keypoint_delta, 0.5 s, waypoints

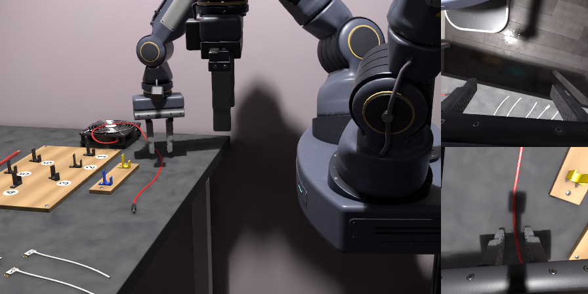R -145 416 1301, 0 100 0, -98 0 -19, 30. L 1 189 747, 0 100 0, -6 0 -100, 110. Camera 442, -1 31 95, 100 2 0

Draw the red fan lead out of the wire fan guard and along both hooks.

R498517500491500499507500501 L500500500
